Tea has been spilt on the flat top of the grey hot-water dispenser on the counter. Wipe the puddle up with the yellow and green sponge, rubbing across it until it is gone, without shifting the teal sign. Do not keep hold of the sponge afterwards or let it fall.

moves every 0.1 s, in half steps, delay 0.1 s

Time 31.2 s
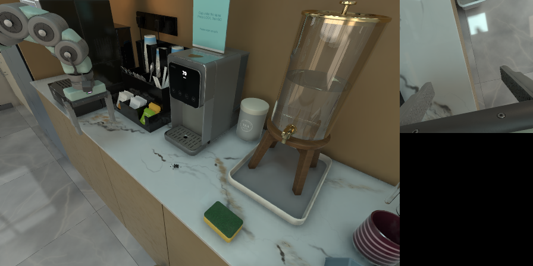C536 R410603399500600500436500424110e357529386

hold
R515500490499500498500e508494504
R537500475496500495497e519490508
R561498461492502491500e534500504
R578498450491502489496e545500502
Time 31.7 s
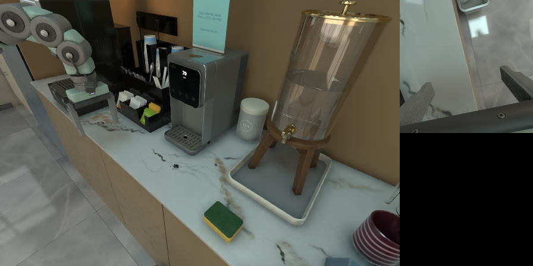C536 R415603396502600498435500424110e359528387

R590496443490500488500e554500500
R594496442490500488500
R591496441490502488500
R591498441490502488496
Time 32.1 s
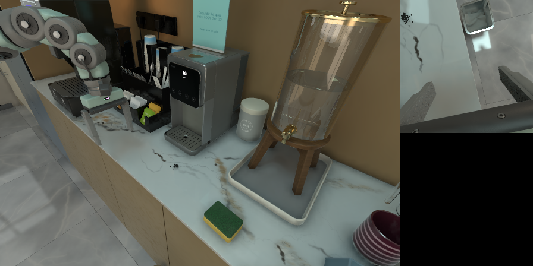C536 R434603384510599491435500424106e370529387

R589498441490502488500
R589498441490502488500
R591496441491500489500
R594496442491500489497
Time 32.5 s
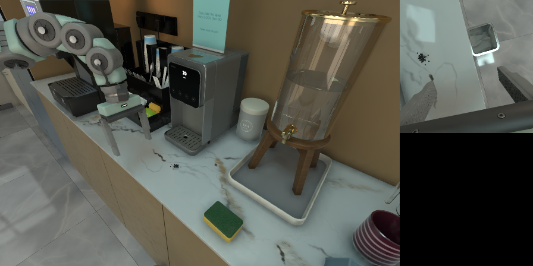C536 R453603371518597483434499425102e383533382

R593496443491502489500
R589496441493502488500
R590496443493500488500
R590496443492500491500
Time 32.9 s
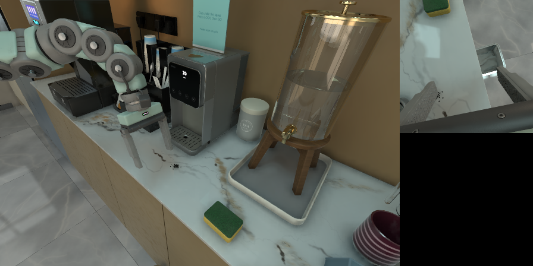C536 R473602359525594477433499426099e398535376

R591494444492502491500
R591496444494500489500
R591496444494500489500
R588498444494500489500
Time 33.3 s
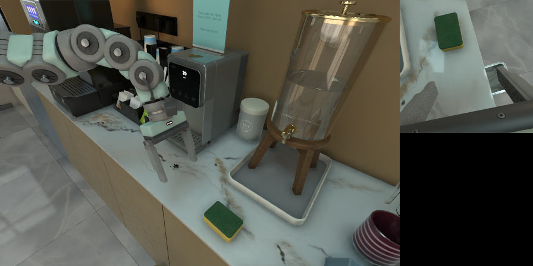C536 R492601346530591471432499426099e413535367

R587494448495500491500
R579496454497500493500
R564498461497500493500
R549496471498500494500
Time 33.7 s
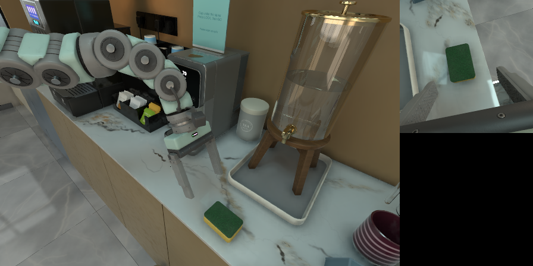C536 R510601335535588467432499427099e427533357

R526500487
R513496497500500497500
R503500503
hold
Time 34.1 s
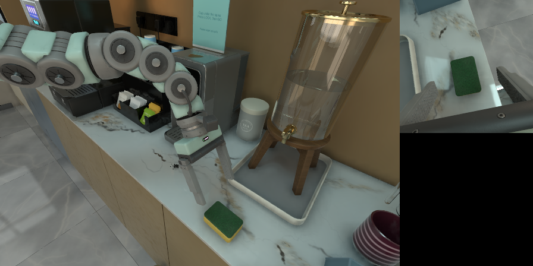C536 R515600332536587466431500427099e433531353

hold
hold
hold
R500500503
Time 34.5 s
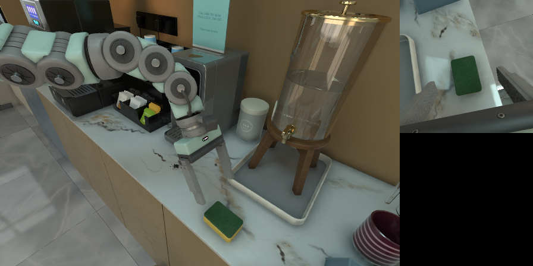C536 R515600332537587466431500427099e433531353

hold
hold
hold
R500502500
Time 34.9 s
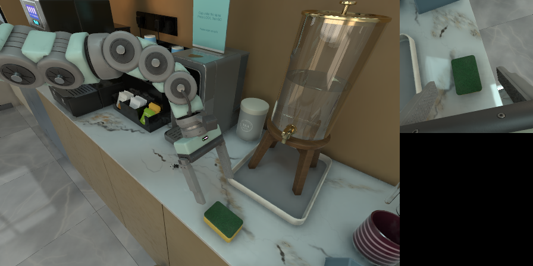C536 R515600332537587466432500427099e433531353

R500512500e502508499
R500528500e500526500
R500542500e500546500
R502548499e500554497
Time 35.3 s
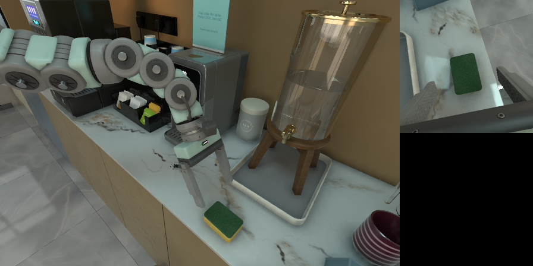C536 R515605333536587466432500427099e433533354

R502550499e500552497
R500544503e500546500
R500530503
R500512500
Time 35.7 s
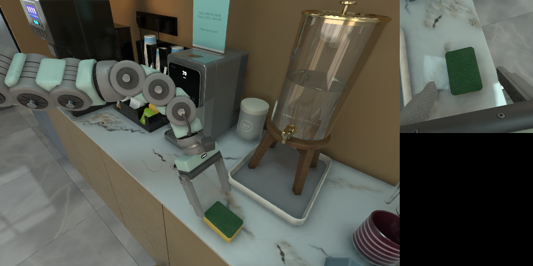C536 R515615332536587466431500427099e433544354

hold
hold
hold
R502504499
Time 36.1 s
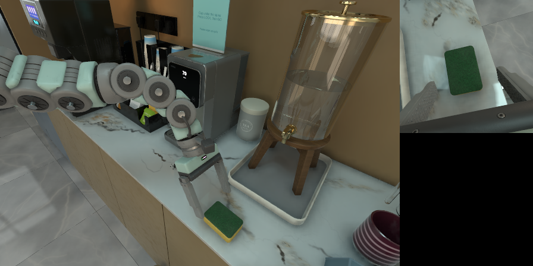C536 R515615332537587466432500427099e433545354

R510516497
R519528492
R526538487
R523546484500500500481
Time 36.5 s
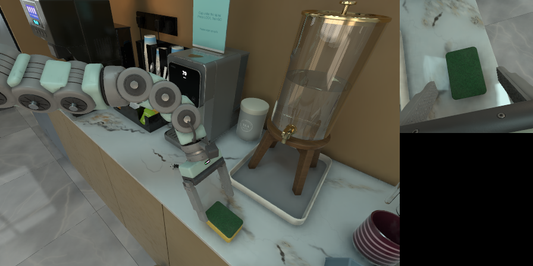C536 R518620331536587466431500427099e436544351

R523540484
R516534487500498500467e532494482
R512524490e526492487
R507520492e520492489
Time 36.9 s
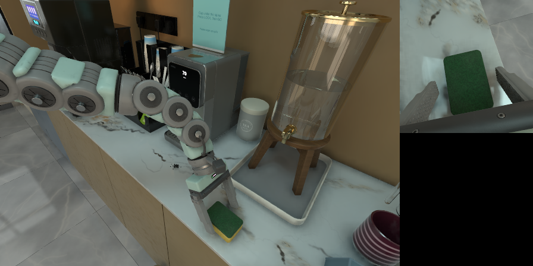C536 R522628328537586465432499427091e444542346

R505510496e511494494
Re503500497
hold
R500500497501500502476
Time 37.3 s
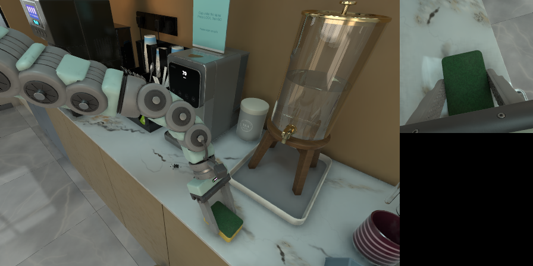C536 R522630328537586465432500427066e446541345

hold
hold
hold
hold
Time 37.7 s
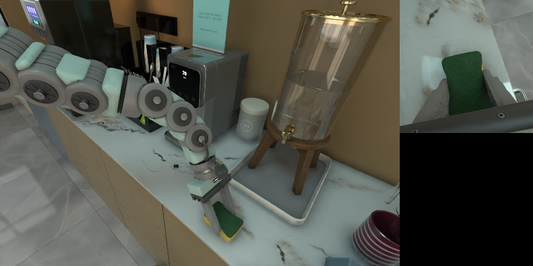C536 R523629327536587466432500427050e447540344

hold
R498500501
R498482501
R498462501
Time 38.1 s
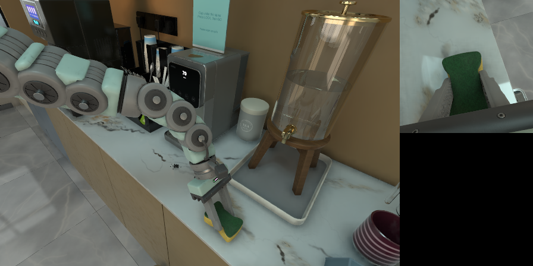C536 R523629327536587466432500427044e447541344

R500436500
R500422497
R500446500
R503478500
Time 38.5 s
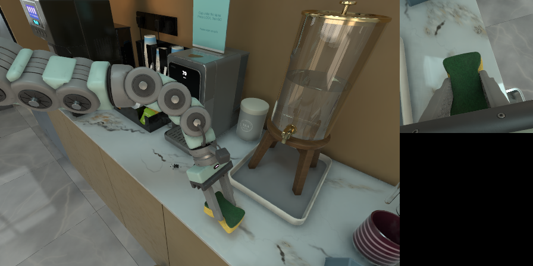C536 R522615328537587467432500427044e441540347

hold
hold
R499482511499492498500
R498462523499482498500
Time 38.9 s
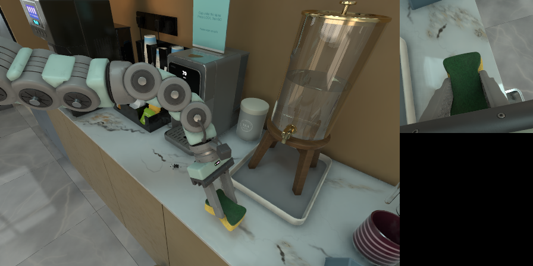C536 R523614328537587466432500426044e441540347

R497446531496474495500
R499434534494468492500
R499428540492466491500
R499426540494466489500
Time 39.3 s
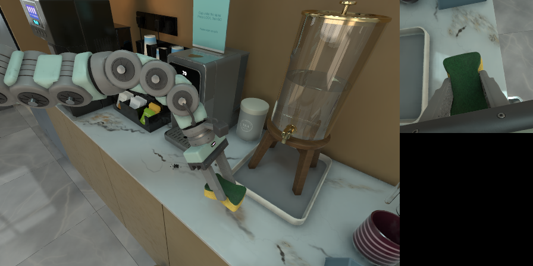C536 R522602334546584472449500414044e434541353

R499426540496466488500
R496428539496466488500
R498426542494466487500
R500426541496466488500
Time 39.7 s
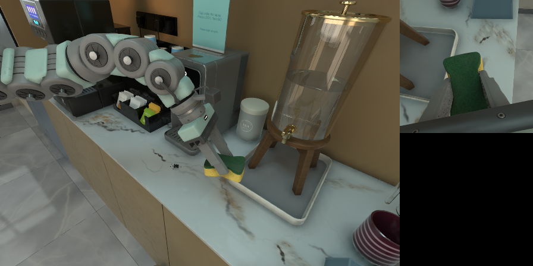C536 R521586343558579483471501404044e425539361

R498428542496466488500
R498426542497466487500
R497426544498466488500e488482507
R496428542500466490500
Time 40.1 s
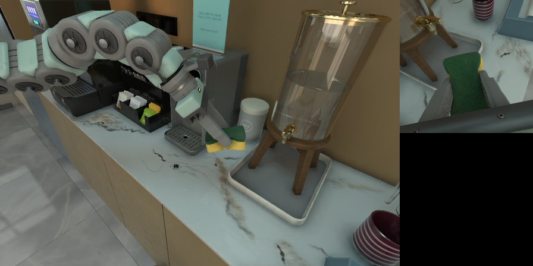C536 R520571352568574497496500400044e419535365

R496424542501466489500
R495426545503466487500
R497426544503466487500
R495426545503466487500
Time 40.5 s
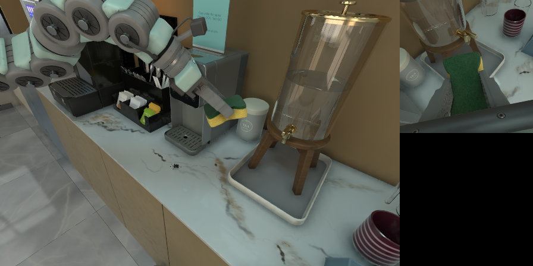C536 R519556361572568515521500402044e418530365

R492426545504466489500
R492430548505464491500
R492436553504464492500
R488440558505464493500
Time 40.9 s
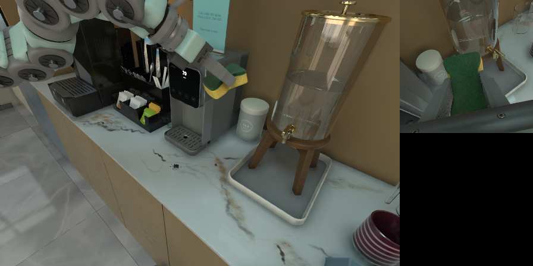C536 R517540371571561535545499411044e421524363

R483448568503464497500
R484454572500464500500
R482470574497466505500
R480484570492470512500
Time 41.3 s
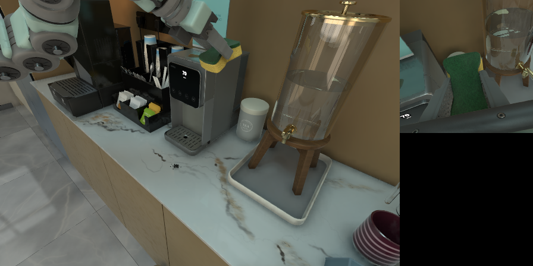C536 R514530385561560552566499425044e426517362

R480494570485474517500
R480500573481480518500
R479514582478488520500e518446545
R477522586475496523500e512446550
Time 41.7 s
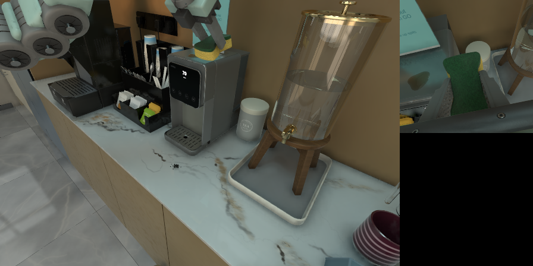C536 R510529401544572553578499437044e433508364

R486536578476500522500
R492542553480502516500
R490540532488500510500
R495536517494500505500
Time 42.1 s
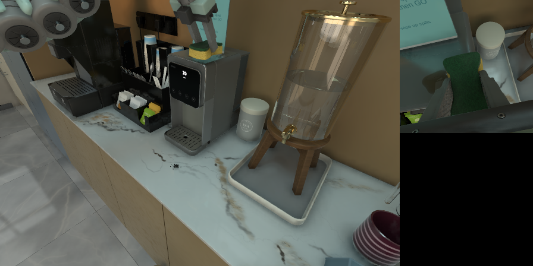C536 R506536415533585541579499438044e435500373

R498528504
R498520501
R500510500
hold
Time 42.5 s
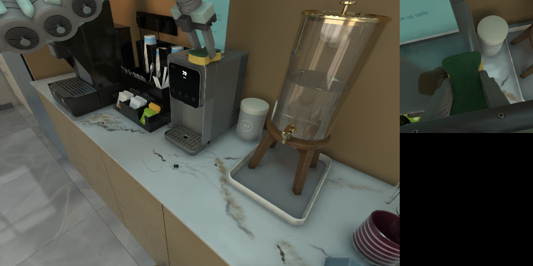C536 R505541416531586539579500438044e435502374

hold
R496504508
R492504525
R480504539
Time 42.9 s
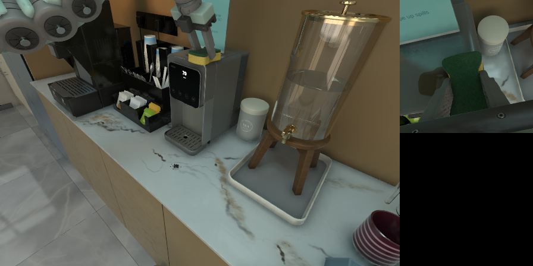C536 R505542417532586539578499438044e435502375

R464504545
R450504546
R444504545
R444506543
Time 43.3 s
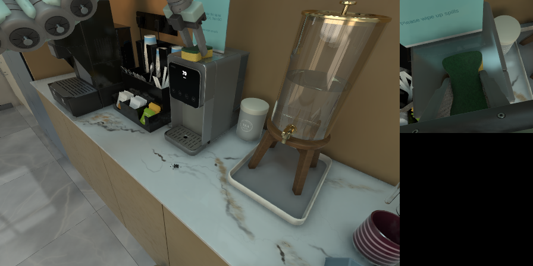C536 R497542426532586539579499438044e429503382

R444506543
R449506539
R460506533
R481506515
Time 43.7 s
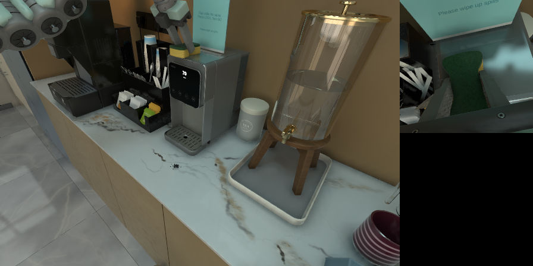C536 R487542434532586539578499438044e418503391

R508506494
R534506472
R553504454
R567504443498502501500
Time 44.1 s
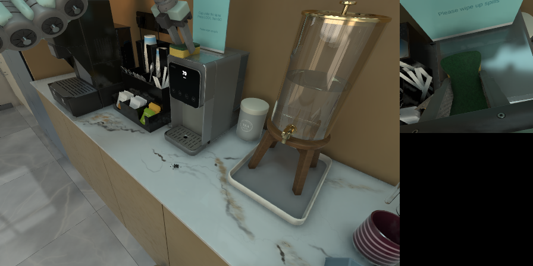C536 R490542433531586539579500438044e419503391

R569504442
R561504448
R550504457
R533504471
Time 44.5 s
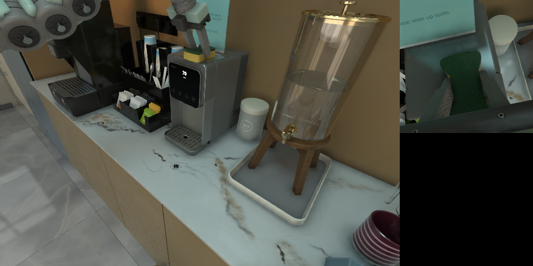C536 R503542422531587539578500438044e432502379

R516504487
R506504495
hold
hold
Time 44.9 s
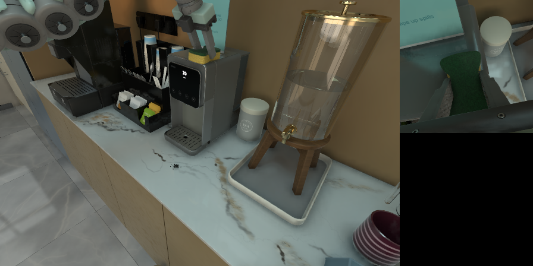C536 R506542420531587539578500438044e436502375

R502484496
R505466491503500497500
R510450474511500491500
R512448452519500485500
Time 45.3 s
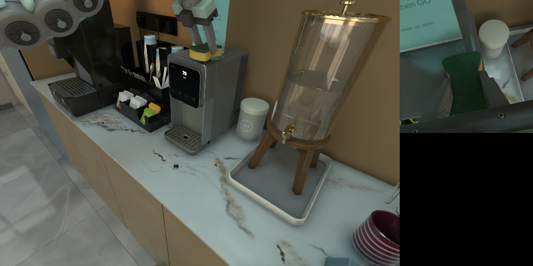C536 R506537418532585541578500438044e437500374

R516458428525500480500
R524472409528500477500
R524490403526506479500
R526500405524512478500
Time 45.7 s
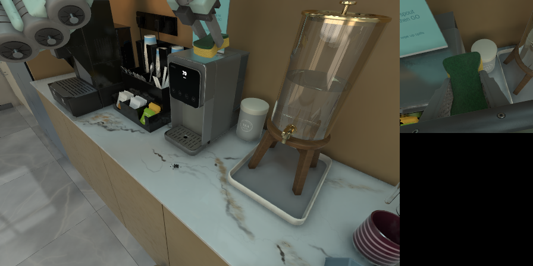C536 R510529402544571555578500438044e432505368

R523516407517520483500
R521532406510526490500
R521550408503532497500
R520570414497534503500
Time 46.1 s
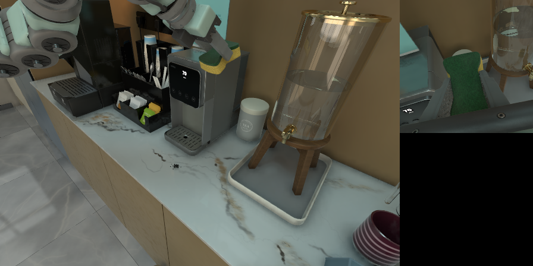C536 R515535380561560552565500424044e426518359

R517584422493534508500
R515592429492536509500
R513598433492536512500
R510600436493536513500
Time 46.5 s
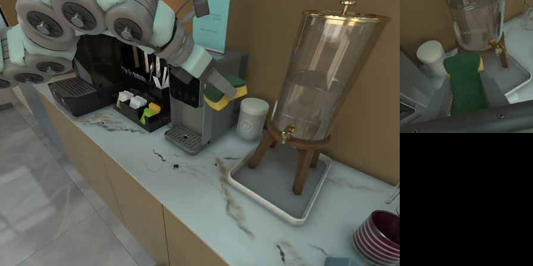C536 R518552366567565536548500412044e423525358

R511598434494534512500
R509598438494534512500
R508598437494536512500
R509598438497536513500
